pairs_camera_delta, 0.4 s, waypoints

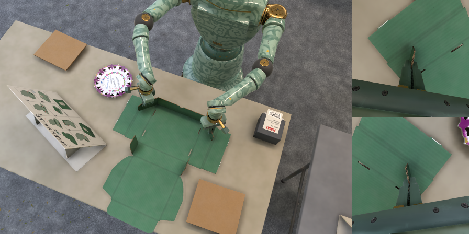R -159 -67 1492, -13 50 86, -41 -82 41, 2. L 170 69 1439, -2 54 84, -95 26 -19, 2. Base. Camera 2140, 1 -41 -91

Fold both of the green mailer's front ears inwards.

R: position x=+20 y=+23 z=-14 rotation rx=+0.9 ry=-11.5 rz=-22.1 grip=-2 | L: position x=-32 y=+0 z=-3 rotation rx=-1.7 ry=+11.0 rz=+22.0 grip=-2 | base forward=+0 left=+0 turn_left=+0.0
